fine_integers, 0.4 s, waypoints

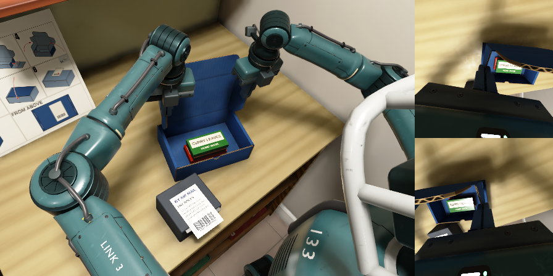R 517 -173 189, 11 0 -99, -2 -100 -1, 2. L 548 47 189, 10 -2 -100, -26 -97 0, 2. Base. Camera 113 270 758, 45 -39 -80, -50 -85 13
51736,-17272,18940,-31326,388,-1735,198,54830,4679,18897,31009,-4058,1546,197,0,0,0

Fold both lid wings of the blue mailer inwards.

48719,-16124,16915,-30787,2945,-6364,333,51550,4479,16896,30449,-1478,6157,334,-1,-3,0
